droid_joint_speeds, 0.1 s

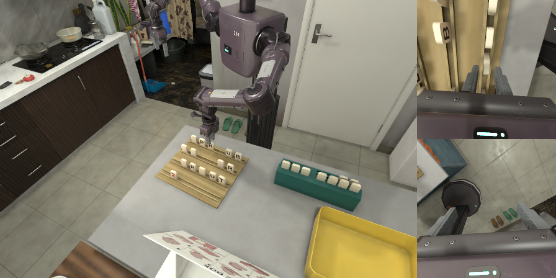R joints 7 132 2 125 -70 39 130, 354 -371 389, 0 0 -100, 0 -100 0, 110. L joints 77 37 -106 110 -71 -18 -83, 372 122 79, 0 0 -100, -91 -42 0, 28. Torso joints 836. Base. Camera 826 894 943, -36 -63 -69, -83 55 -6

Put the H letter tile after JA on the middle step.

[0.00, 0.00, 0.00, 0.00, 0.00, 0.00, 0.00, 0.00, -0.15, -0.07, -0.07, -0.16, 0.16, -0.11, -0.02, 0.75, 0.000, 0.000, 0.000, 0.00]
